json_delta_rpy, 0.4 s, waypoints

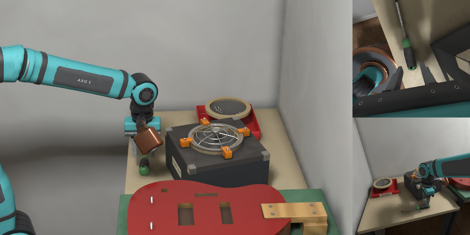R 494 -95 832, -1 0 -100, 81 -58 -1, 44. Base. Camera -357 -1456 1814, 52 72 -47, 81 -59 -2

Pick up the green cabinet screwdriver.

{"arm": {"position": {"x": -1.6, "y": 1.2, "z": -58.0}, "rotation": {"roll": -0.2, "pitch": 0.1, "yaw": 0.0}}, "base": {"forward": 0.1, "left": 0.1, "turn_left": 0.0}}
